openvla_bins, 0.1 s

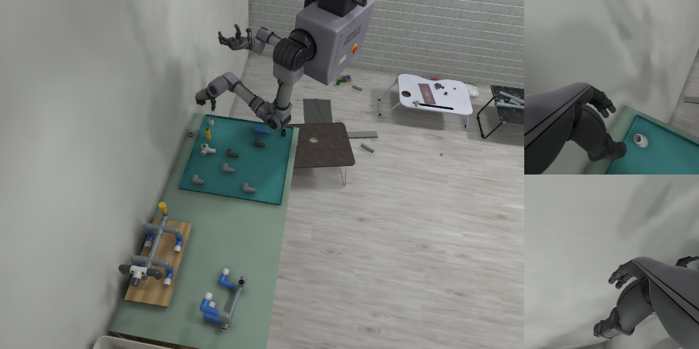R -170 -723 1751, -24 -23 -94, -89 43 13, 73, tips 15 3 125, 24 91 125, 5 90 125, -11 40 66, -27 38 59. L -281 -357 1803, -4 58 82, 77 54 -34, 55, tips 15 -12 124, 24 -82 125, 5 -81 125, -11 -40 66, -27 -38 59. Base. Camera 1428, 3 -57 -82

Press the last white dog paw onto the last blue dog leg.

128 128 128 128 128 128 192 128 128 128 128 128 128 128 128 128 128 128 128 128 128 128 128 128 128 128 128 128 145 128 128 128 128 128 128 128 128 128 128 128 128 128 128 128 128 128 128
